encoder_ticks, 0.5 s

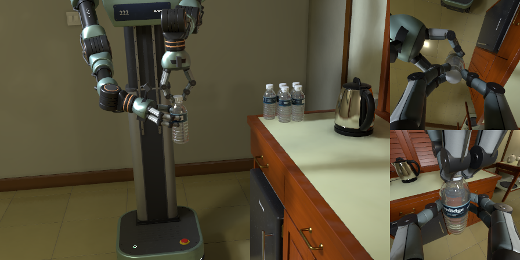R joints 39 -11 36 72 -58 -8, 666 85 189, 33 91 -26, 94 -35 -1, 44, tips 0 -30 145, 12 31 146, -12 31 146. L joints 61 -15 40 -7 -102 -70, 666 89 259, -1 0 -100, -15 99 0, 19, tips 0 19 145, 12 -15 146, -12 -20 146. Torso joints 890. Camera 2090 -8 642, -94 10 -33, 12 99 -4
2490,1926,2453,2873,1383,1953,44,0,-30,145,12,31,146,-12,31,146,2737,1879,2503,1965,892,1256,19,0,19,145,12,-15,146,-12,-20,146,890

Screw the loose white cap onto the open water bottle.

2488,1926,2458,2871,1382,1955,29,0,0,133,12,7,139,-12,7,139,2735,1881,2506,1961,896,626,4,0,3,138,12,-11,145,-12,-2,138,890
